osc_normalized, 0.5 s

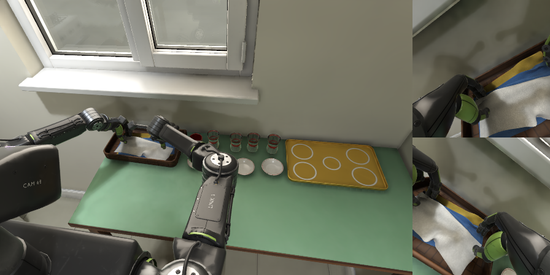R 640 39 60, 2 11 -99, 100 5 2, 29, tips 15 25 125, 24 69 125, 7 69 126, -10 41 66, -21 39 60. L 661 223 46, 0 -12 -99, -100 -5 1, 29, tips 15 -25 125, 24 -69 126, 6 -69 125, -10 -40 66, -22 -39 59. Base. Camera -38 -289 819, 68 15 -71, 17 -98 -5

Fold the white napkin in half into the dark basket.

[0.000, 0.000, 0.000, 0.000, 0.000, 0.000, 0.40, 0.000, 0.000, 0.000, 0.000, 0.000, 0.000, 0.000, 0.000, 0.000, 0.000, 0.000, 0.000, 0.000, 0.000, 0.000, -0.003, -0.008, -0.095, 0.000, 0.000, 0.000, 0.39, 0.000, 0.000, 0.000, 0.000, 0.000, 0.000, 0.000, 0.000, 0.000, 0.000, 0.000, 0.000, 0.000, 0.000, 0.000, 0.000, 0.000, 0.000]
